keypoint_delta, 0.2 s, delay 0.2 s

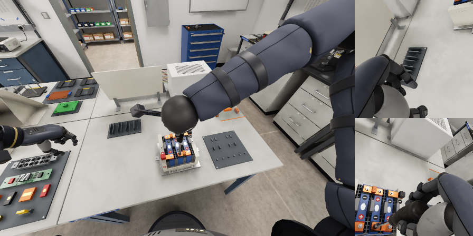R 12 369 274, 1 100 1, 19 -1 98, 22, tips 21 25 124, 24 63 126, 5 62 125, -10 43 56, -22 42 51. L -418 432 238, 0 100 0, -53 0 -85, 19, tips 15 -23 125, 16 -70 125, 6 -43 74, -10 -40 66, -21 -39 59. Base. Camera 674, 0 74 67, 100 0 0

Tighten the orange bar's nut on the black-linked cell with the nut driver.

R501491500497500517499500485t500524492i498486495m500492496r500500500l500500500 L500500499503499504498499496t500500500i500500500m500499500r500500500l500500500 B500500500
